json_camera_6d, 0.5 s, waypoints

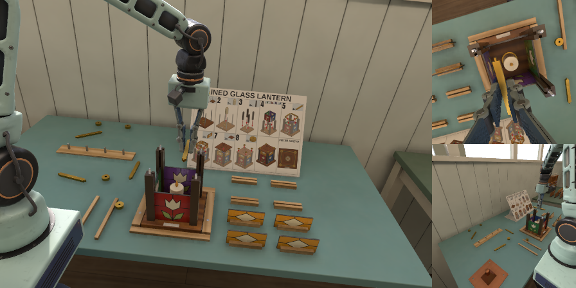R -78 1 807, -9 85 52, -99 -11 1, 11. Base. Camera 657, 8 -85 -51
{"arm": {"position": [-0.078, 0.001, 0.807], "rotation": [-0.072, 0.517, -0.853, -0.993, -0.114, 0.015], "gripper": 0.011}, "base": [0.000, 0.000, 0.000]}

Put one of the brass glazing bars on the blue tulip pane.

{"arm": {"position": [-0.045, 0.031, 0.808], "rotation": [-0.071, 0.516, -0.854, -0.994, -0.106, 0.019], "gripper": 0.000}, "base": [0.000, 0.000, 0.000]}
